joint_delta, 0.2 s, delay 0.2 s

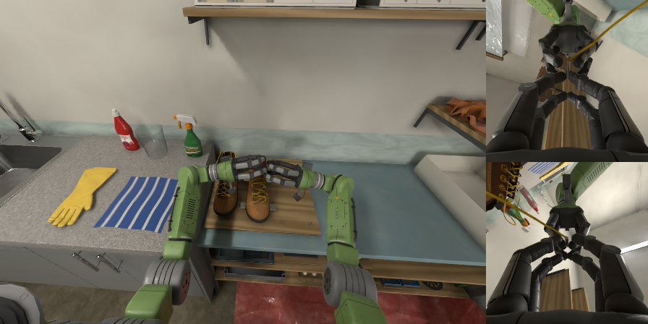R joints 13 11 37 54 144 -119 -101, 572 -54 283, 6 98 20, -91 -3 41, 14, tips 18 -15 147, 18 15 147, -18 15 147, -18 -15 147. L joints 2 10 30 68 129 -98 -108, 578 -26 302, 12 -97 20, 91 3 -40, 2, tips 19 9 147, 18 -9 147, -18 -6 148, -18 6 147. Torso joints 668. Base. Camera 116 14 723, 74 4 -67, 6 -100 1

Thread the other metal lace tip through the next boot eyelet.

R498499500501498503499490t500505500i500495500m500494500r500505500 L500500500500500500500499t500496498i500507497m500508497r500493497 B500500500
